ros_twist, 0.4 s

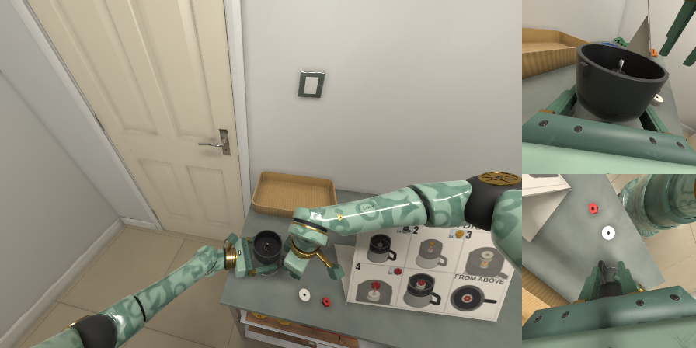R 352 -86 134, 1 0 -100, -85 52 -1, 30. L 431 -7 51, 27 -94 -20, -96 -28 1, 94. Base. Head 3 40. Camera 125 5 670, 76 4 -64, 5 -100 0

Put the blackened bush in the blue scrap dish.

right_twist: {linear: {x: 0.133, y: 0.147, z: 0.052}, angular: {x: 0.00, y: 0.00, z: 0.00}}
right_gripper: {position: 0.030}
left_twist: {linear: {x: 0.000, y: 0.000, z: 0.000}, angular: {x: 0.00, y: 0.00, z: 0.00}}
left_gripper: {position: 0.084}
cmd_vel: {linear: {x: 0.000, y: 0.000}, angular: {z: 0.000}}
head: {pan: 0.00, tilt: 0.00}
